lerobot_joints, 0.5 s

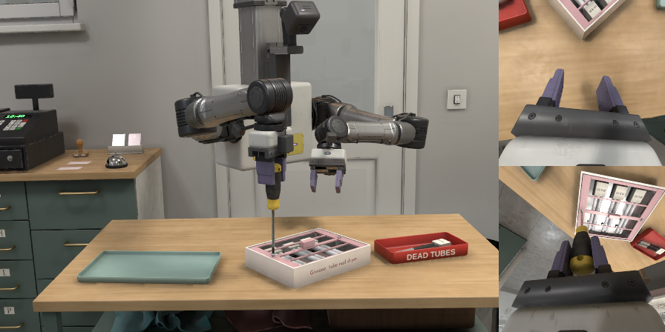R joints 103 39 -91 45 -87 102 166, 663 -436 225, -1 0 -100, -36 93 0, 31. L joints 84 11 -84 108 -124 69 50, 482 -132 126, 42 -49 -77, -76 -65 0, 56. Torso joints 253. Base. Camera 1675 -1148 496, -82 53 -19, 55 84 -3
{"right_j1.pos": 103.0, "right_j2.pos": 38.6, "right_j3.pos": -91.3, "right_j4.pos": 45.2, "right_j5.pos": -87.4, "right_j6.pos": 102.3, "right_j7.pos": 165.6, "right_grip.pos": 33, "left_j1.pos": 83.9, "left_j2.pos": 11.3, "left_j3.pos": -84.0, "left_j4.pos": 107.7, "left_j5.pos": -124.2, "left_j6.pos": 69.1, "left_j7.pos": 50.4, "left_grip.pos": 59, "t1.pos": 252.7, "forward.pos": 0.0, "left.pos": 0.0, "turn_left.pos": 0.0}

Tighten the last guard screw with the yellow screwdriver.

{"right_j1.pos": 102.8, "right_j2.pos": 38.5, "right_j3.pos": -90.3, "right_j4.pos": 45.4, "right_j5.pos": -88.4, "right_j6.pos": 102.8, "right_j7.pos": 110.5, "right_grip.pos": 23, "left_j1.pos": 84.0, "left_j2.pos": 11.3, "left_j3.pos": -84.0, "left_j4.pos": 107.6, "left_j5.pos": -124.2, "left_j6.pos": 69.1, "left_j7.pos": 50.4, "left_grip.pos": 59, "t1.pos": 252.9, "forward.pos": -0.1, "left.pos": -0.1, "turn_left.pos": 0.0}
